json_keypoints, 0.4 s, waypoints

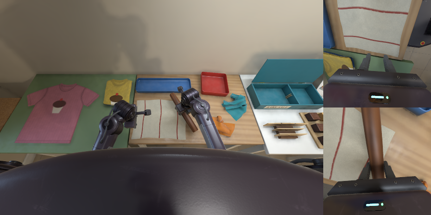R 457 -134 60, 11 -1 -99, 46 -89 6, 37. L 381 147 111, 20 0 -98, -98 0 -20, 38. Base. Head 0 62. Camera 119 0 756, 47 0 -88, 0 -100 0
{"right": {"points": [444.0, -133.0, 178.8, 443.8, -109.1, 57.8, 470.0, -159.7, 61.3]}, "left": {"points": [356.9, 147.3, 228.2, 352.9, 147.6, 104.8, 409.7, 147.4, 116.6]}, "base": [0.0, 0.0, 0.000], "head": [0.000, 1.082]}

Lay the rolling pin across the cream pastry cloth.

{"right": {"points": [435.7, -100.1, 182.3, 443.8, -93.6, 62.4, 457.9, -108.1, 64.2]}, "left": {"points": [356.5, 147.4, 228.1, 352.6, 147.6, 104.7, 409.4, 147.5, 116.5]}, "base": [0.0, -0.1, 0.000], "head": [-0.001, 1.081]}
